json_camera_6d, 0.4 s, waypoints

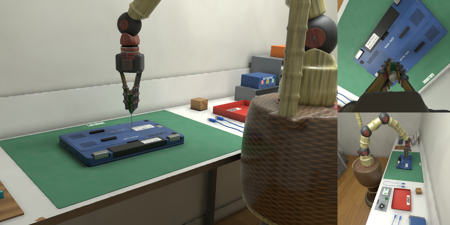R -135 -30 1262, -1 96 26, -98 -6 17, 13. Base. Camera 448, 2 -96 -27
{"arm": {"position": [-0.135, -0.030, 1.262], "rotation": [-0.180, 0.258, -0.949, -0.984, -0.057, 0.171], "gripper": 0.013}, "base": [0.000, 0.000, 0.000]}

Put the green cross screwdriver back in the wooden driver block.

{"arm": {"position": [-0.135, -0.026, 1.262], "rotation": [0.653, 0.213, -0.727, -0.757, 0.166, -0.632], "gripper": 0.000}, "base": [0.000, 0.000, 0.000]}
